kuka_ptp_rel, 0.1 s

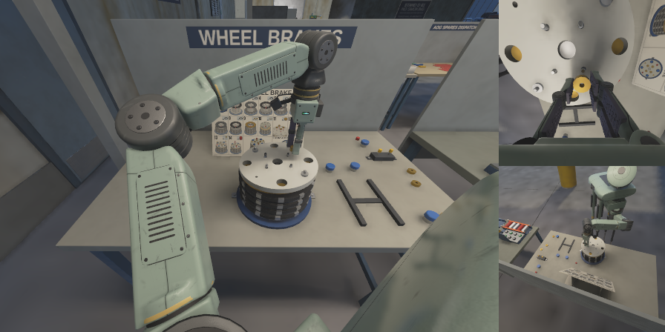R joints 7 117 78 84 64 103 -149, 525 -422 206, 0 0 -100, 78 -62 0, 27. Torso joints 619. Base. Head -34 40. Camera 226 -48 508, 63 -43 -64, -56 -83 0

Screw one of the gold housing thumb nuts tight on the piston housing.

PTP_REL {A1 -0.33, A2 -0.06, A3 -0.06, A4 0.20, A5 0.02, A6 -0.04, A7 0.14}
GRIP(25.0)
